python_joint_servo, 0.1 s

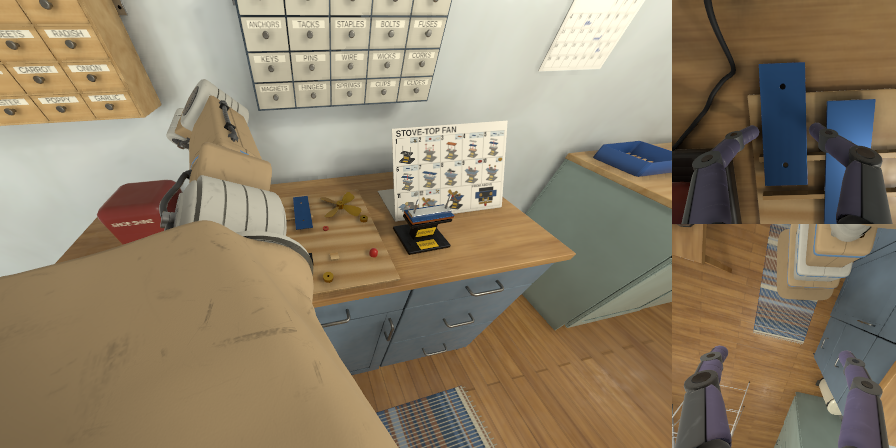R joints 134 27 -94 120 -84 41 94, 295 -181 255, 0 0 -100, 0 100 0, 126, tips 0 -74 146, 0 74 147. L joints 150 78 76 51 54 26 -67, -11 818 31, 4 16 -99, 97 -24 0, 59, tips 0 38 146, 0 -38 147. Torso joints 539. Base. Head 65 42. Camera 52 79 520, 31 67 -67, 91 -42 0
right.servo_j([2.334, 0.466, -1.648, 2.086, -1.458, 0.711, 1.637])
right.gripper.move(0.126)
right.move_thumb(0.000, -0.074, 0.146)
right.move_index(0.000, 0.074, 0.147)
left.servo_j([2.611, 1.362, 1.333, 0.882, 0.946, 0.461, -1.165])
left.gripper.move(0.059)
left.move_thumb(0.000, 0.038, 0.146)
left.move_index(0.000, -0.038, 0.147)
torso.move(0.539)
base.move(0.000, 0.000, 0.000)
head.move(1.134, 0.735)

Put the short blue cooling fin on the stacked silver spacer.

left.servo_j([2.604, 1.371, 1.350, 0.877, 0.934, 0.462, -1.170])
left.gripper.move(0.058)
left.move_thumb(0.000, 0.037, 0.146)
left.move_index(0.000, -0.037, 0.147)
